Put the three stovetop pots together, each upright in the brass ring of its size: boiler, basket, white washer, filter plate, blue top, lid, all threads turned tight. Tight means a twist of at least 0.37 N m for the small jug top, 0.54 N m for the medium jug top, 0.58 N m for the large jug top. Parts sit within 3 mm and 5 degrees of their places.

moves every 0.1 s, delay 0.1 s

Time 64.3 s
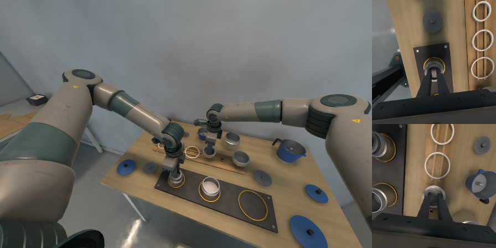C539 R534645365500600500532500595020e598547317 L488643329500600500531500595016e414542351

hold
hold
hold
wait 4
R500499499500500500518 L500499498500500500492
L500498498500500500492
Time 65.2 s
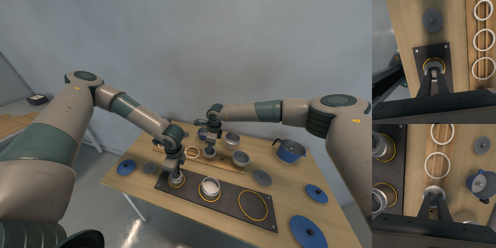C539 R534645365500600500532500595020e598547317 L488645329500600500531500595016e414543351

hold
R501497498 L501496499500500500494
R501490498 L501490499
R501480497 L499482500
R500468491 L491476503
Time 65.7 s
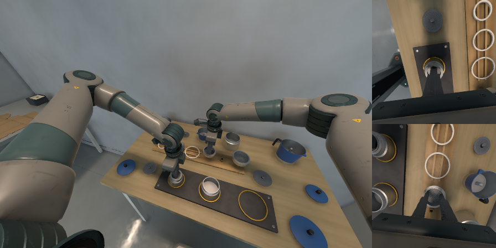C539 R534643365500600500532500595034e598547317 L488643329500600500531500595000e414542351

R499460482e508472493 L479474507e472481488
R497458465e514467490 L463478516e453484480
R496462449e517466487 L449484524e438490472
R495469437500500500500 L442492533e434499468
R495474431 L443498540e440504468
